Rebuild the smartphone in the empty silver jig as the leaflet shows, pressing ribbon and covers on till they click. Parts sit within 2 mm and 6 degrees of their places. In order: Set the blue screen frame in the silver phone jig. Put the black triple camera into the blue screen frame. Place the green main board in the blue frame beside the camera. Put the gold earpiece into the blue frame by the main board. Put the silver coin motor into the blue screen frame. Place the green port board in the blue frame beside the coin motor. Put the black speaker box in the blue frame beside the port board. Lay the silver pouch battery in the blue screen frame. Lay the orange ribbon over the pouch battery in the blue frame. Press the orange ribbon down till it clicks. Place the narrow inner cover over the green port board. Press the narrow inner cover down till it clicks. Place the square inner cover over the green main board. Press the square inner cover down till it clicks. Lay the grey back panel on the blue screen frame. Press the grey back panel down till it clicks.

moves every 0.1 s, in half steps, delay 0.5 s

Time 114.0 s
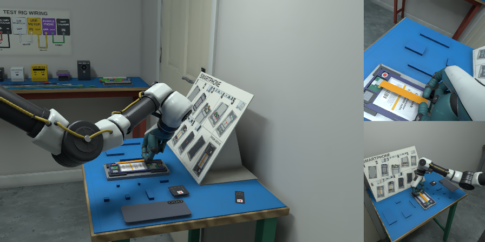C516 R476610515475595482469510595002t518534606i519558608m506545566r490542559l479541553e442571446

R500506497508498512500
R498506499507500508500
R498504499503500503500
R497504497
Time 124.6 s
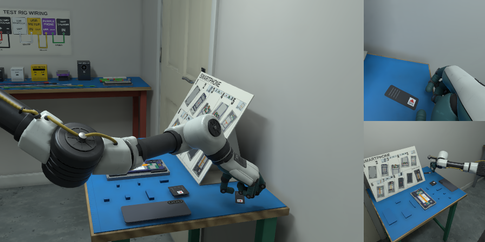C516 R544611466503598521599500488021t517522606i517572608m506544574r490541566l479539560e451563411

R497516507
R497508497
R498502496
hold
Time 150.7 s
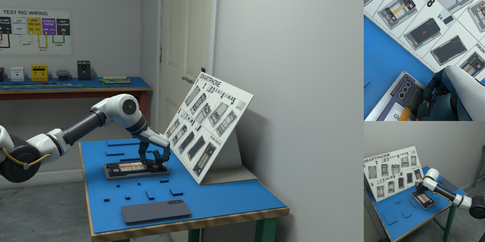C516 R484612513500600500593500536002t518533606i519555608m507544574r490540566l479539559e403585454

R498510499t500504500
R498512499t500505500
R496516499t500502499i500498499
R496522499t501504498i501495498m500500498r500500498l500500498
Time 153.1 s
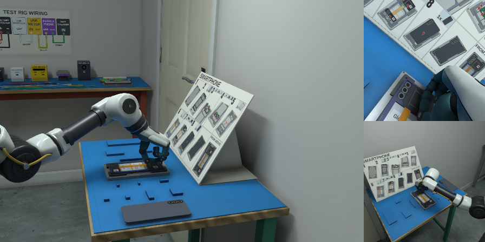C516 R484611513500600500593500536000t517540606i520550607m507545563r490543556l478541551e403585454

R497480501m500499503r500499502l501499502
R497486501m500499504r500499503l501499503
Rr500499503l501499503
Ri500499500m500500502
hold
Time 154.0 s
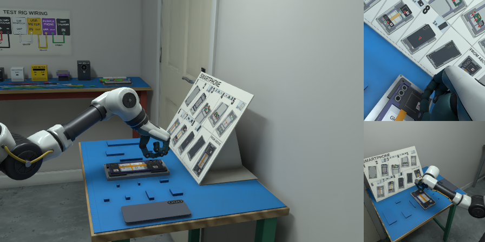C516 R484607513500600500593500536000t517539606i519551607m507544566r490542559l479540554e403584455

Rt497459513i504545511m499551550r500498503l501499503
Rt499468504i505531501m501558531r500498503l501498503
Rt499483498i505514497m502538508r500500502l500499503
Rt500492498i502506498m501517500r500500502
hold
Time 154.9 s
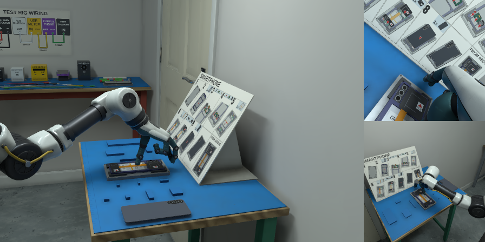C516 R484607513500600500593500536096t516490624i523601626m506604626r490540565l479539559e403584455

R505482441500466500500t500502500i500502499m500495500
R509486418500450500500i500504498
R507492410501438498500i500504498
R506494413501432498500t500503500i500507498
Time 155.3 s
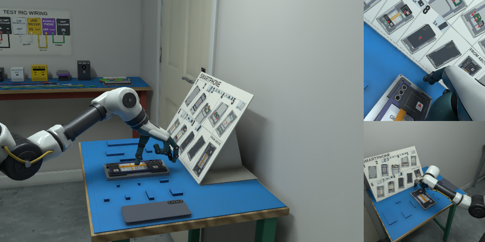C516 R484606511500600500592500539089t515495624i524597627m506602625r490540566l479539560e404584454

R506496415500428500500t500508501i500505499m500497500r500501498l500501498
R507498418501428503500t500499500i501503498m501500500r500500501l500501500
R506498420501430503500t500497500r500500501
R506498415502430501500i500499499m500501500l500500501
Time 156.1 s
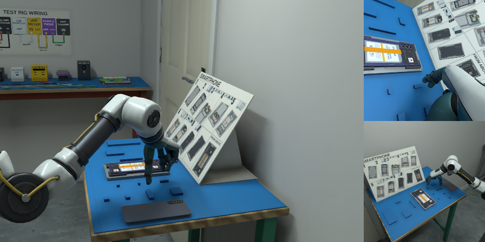C516 R488605478501600500530500596083t515499625i524598626m507596625r490540566l479540559e426586407

R505498447502474501500
R502498469499486502500
R498496487
hold
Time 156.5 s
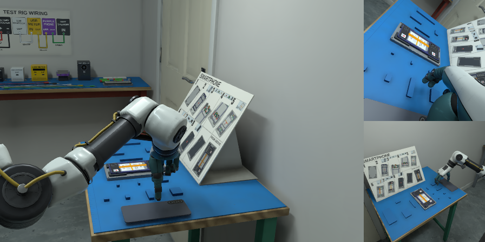C516 R490605459500600501482499598084t515497625i524596626m506596625r490540566l478540560e435573388

R498496499500500500500
hold
hold
R492508497
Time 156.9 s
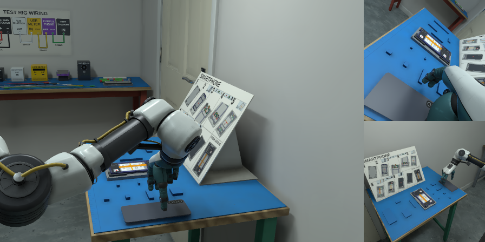C516 R491605452500600501469499595084t515497625i524596625m506596625r490540566l478540560e437568383

R489520496
R491530497
R494532498
R496524499
R497514501
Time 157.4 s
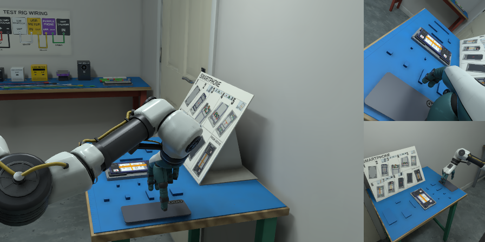C516 R490606451500600501469499595084t515497625i524596625m506596625r490540566l478540560e437568383

R497506501
hold
hold
hold
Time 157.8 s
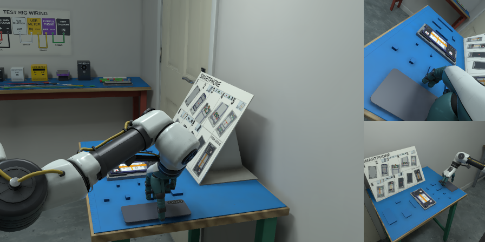C516 R489613451499600501469498595084t515497625i524596625m506596625r490540566l478540560e435571383

Rt500504500i500495500m500495500
hold
Rt500504500i500495500m500495500
R498498499t500504500i500495500m500495500
Rt500504500i500495500m500495500
Rt500499500i500501500m500495500
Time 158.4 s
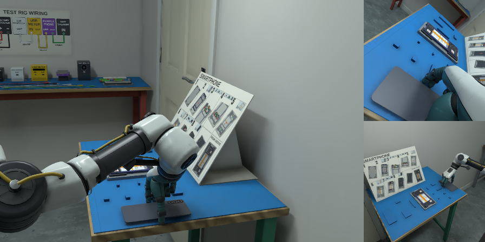C516 R489614451500600501469499595084t515498625i524596625m506596625r490540566l478540560e434571384

Rt500501500i500499500m500499500
Rt500506500i500497500m500498500r500500499l501500499
Rt500512500i499494500m500496499r500500497l501500498
Rt501513500i499494500m500494499l501500497
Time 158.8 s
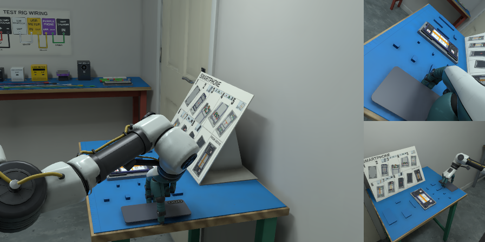C516 R489614451500600502469498595074t515502624i524590625m506591625r490540566l478540560e435571384

Rt501512501m500494500r500500497
Rt501513500i500492500m500493500r500500497l500500498
Rr500500497l500500498
Rr500500497l500500498
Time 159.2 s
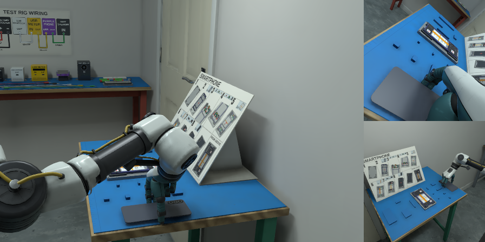C516 R489614451500600502469498595073t515502624i524589625m506590625r490540566l479540559e435571384

hold
R497492501r500501497l500501498
R496486499
R494470511
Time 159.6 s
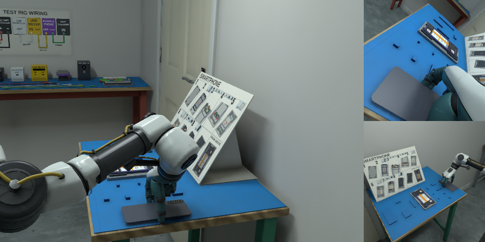C516 R489614451500600502469498595072t515503624i524589625m506589625r491540562l479540556e435571384

R487450532r499501498l500501498
R477448562
R469462593
R461480614r500502499
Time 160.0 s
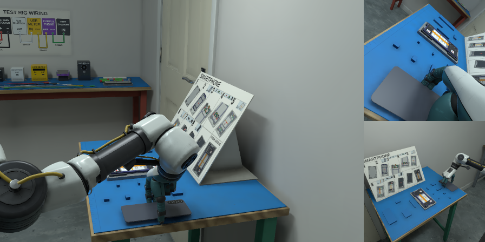C516 R489613451500600501469498595072t515502624i524589625m506589625r491541558l479541553e435571383

R459488621
R460494619500498500500
R460496617
R458498617
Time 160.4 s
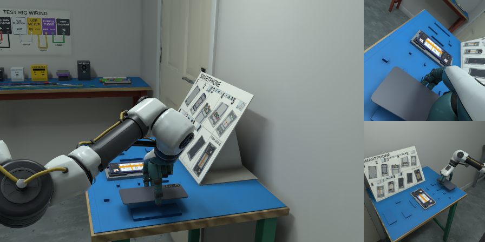C516 R485604463500600502469498595072t515502624i524589625m506589625r490541556l478542551e435575393

R460500613
R465504598501498498500
R474508569
R487510538
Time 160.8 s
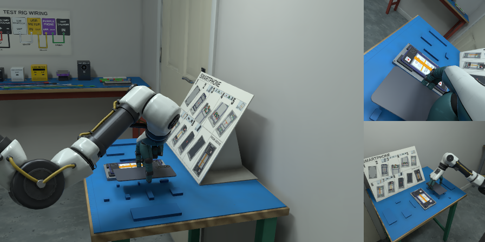C516 R477604489499600501469498595072t515502624i524589625m506589625r490543556l478542551e428582422

R493508515
R497504501
hold
hold
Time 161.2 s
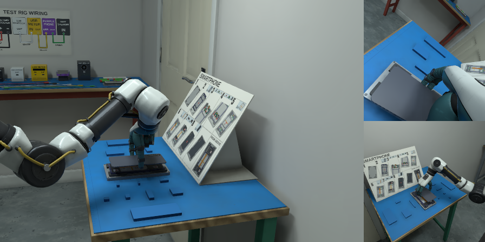C516 R470605510499600501468499595072t515502624i524589625m506589625r490543556l478542551e421581442

hold
R496500501501502498500
R496504499503504499500
R498508499
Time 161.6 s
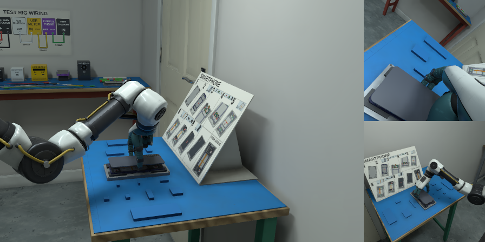C516 R470607512500600502468498595072t515502624i524589625m506589625r490543556l478542551e420581444

R498508499501502498500
R498508499
R496504501
R498502499
R498502499
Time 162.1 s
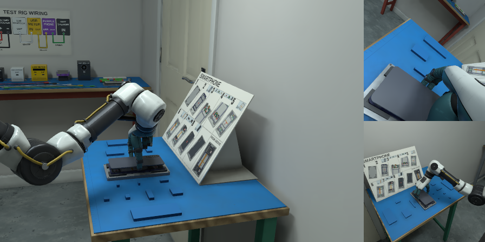C516 R470608512500600503469497595072t515502624i524589625m506589625r490543556l478542551e419582443

R498502499
hold
hold
Rt500510501i500495501m500496500
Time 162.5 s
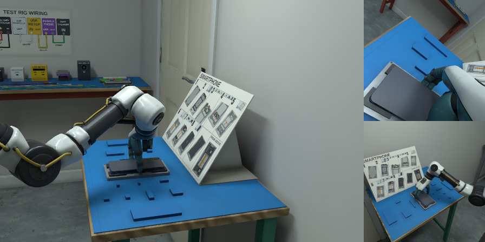C516 R470610512501600503470498595072t515502624i524589625m506589625r490543556l478542551e419582443

Rt500503500i500498500m500499500
Rt500499500i500501500m500501500
Rt500497500i500503500m500503500
Rt500496500i500505500m500505500
hold
Rt500499500m500502500r500499502l501498502
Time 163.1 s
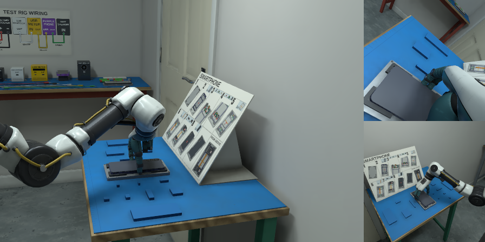C516 R470611512501600503470498595074t515501624i524590625m506590625r490543556l478542551e419583443

Rt500501500r500498506l500498506
Rr500499505l500499504
R498492499r500499503l500500502
R498486499r500498504l500500502
R497482501
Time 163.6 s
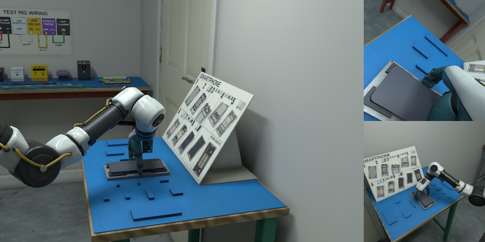C516 R470611512501600503470498595082t515497624i524594625m506594625r490543556l479541551e419583443

R496482501
R496486501r500500502l501500502
R498490499
Rr500501501
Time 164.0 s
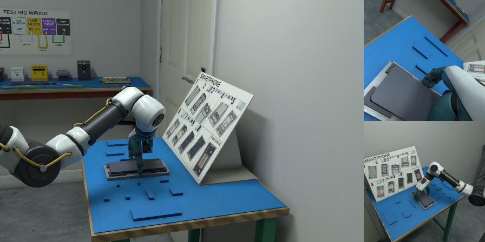C516 R470610512501600503470498595081t515499624i524594625m506594625r490540562l478540556e419582443

hold
hold
R496496499497500501500t500513500i500487500m500488500
R494494498496500501500
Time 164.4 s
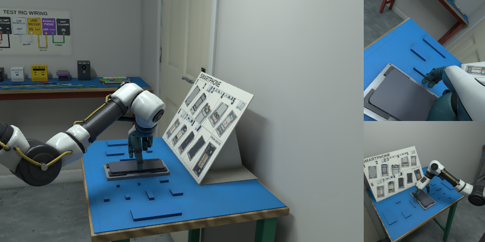C516 R470608512501600503470498595081t515499624i524594625m506594625r490539565l479539559e419582443

R494494498496500501500t500512500i500488500m500488500
R496496499t500501500i499499500m500499500
Rt500505500i499497500m500497500r500500499
Rt500503500i500496500m500495500r500500501
Rt500504500m500495500
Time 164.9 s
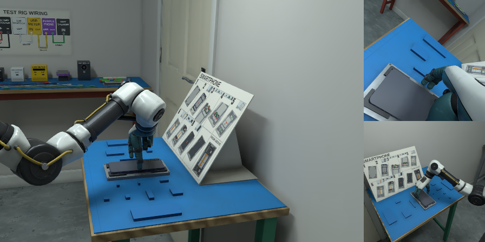C516 R470607512500600501470499595061t515508624i524584625m506585625r490540566l479540559e419582444

Rt500502500i500499500m500499500r499500500
Rt500507499i500497499m500497499r500500498l500500499
Rt500501500i500499500m500498500r500500499l500499500
Rt500505500i500497500m500497500r500500499
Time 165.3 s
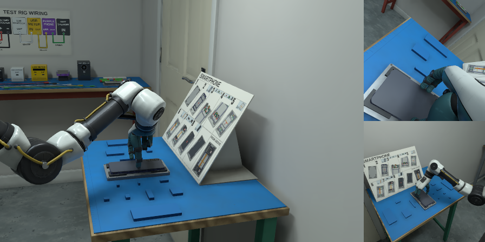C516 R469607511500600500470500595050t515514624i523579625m506580625r490540566l479540559e419581444

Rt500498500i500501500m500501500r500500501l500500501
Rt500498500
Ri500502500
R498500499
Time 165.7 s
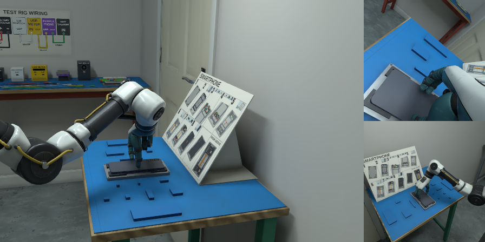C516 R469607512500600500470500595042t515519624i524576625m506576625r490540565l479539559e419581444

R498506499
R497510501
R497510501
R496516499
R496522499m500501501
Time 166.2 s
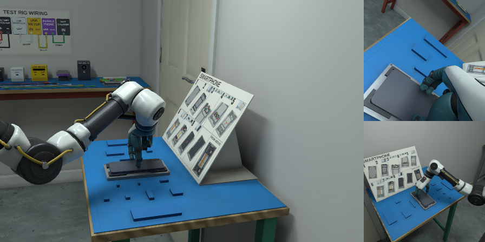C516 R470608512500600500470500595045t515517624i524577625m506577625r490540566l478539560e419581444

R496526499t500501501i500501501
R497528497
R499530497
R498532499t500502500
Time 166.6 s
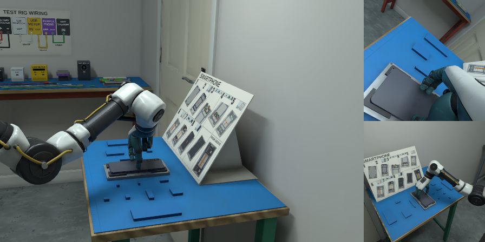C516 R470609512501600501470500595045t515516624i524576625m506576625r490540566l478539560e419581444

Rt499502500i499502500m500502500
hold
hold
R496530499i499502501m500502501
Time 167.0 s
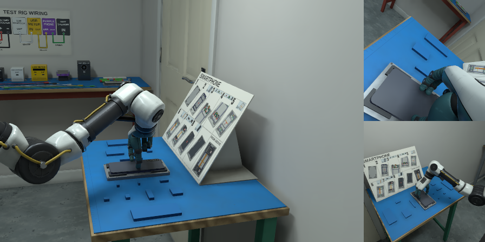C516 R470609512501600501470500595045t515516624i524576625m506576625r490540566l478539560e419581444

R497522497
R499512497i499503501
R498502499
R498492499
R496486501t499501500i500502500
R496482501t500499500i501500500
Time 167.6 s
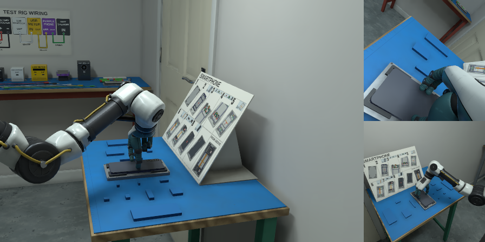C516 R469609512501600500470500595045t515516624i524576625m506577625r490540566l478539560e419581444

Ri501498500m500499500
R496492499m500499499
hold
R498496499
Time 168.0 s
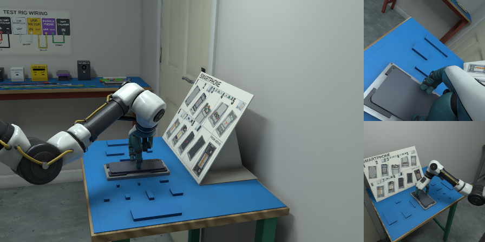C516 R470608512500600500470500595046t515518624i523579626m506578626r490540566l478539560e419581444

R498494499t500494500i500505499m500505500
R498484499t500482500i500517499m500517500
R498466499
R497428501
R496396501
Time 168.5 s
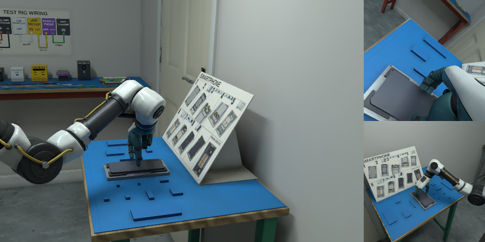C516 R469606512500600500470500595045t515517624i524577626m506577625r490540566l478539560e419581444

R496388501
R496404499
R498430499
R498456499
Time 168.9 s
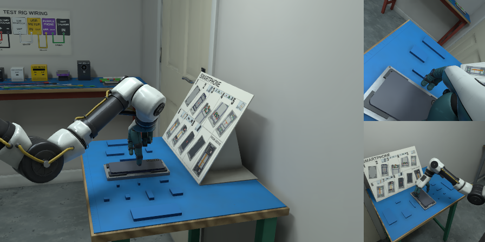C516 R470601511500600500470500595077t514501625i524593625m506593625r490540566l478539560e421579445

R498478499
hold
hold
hold
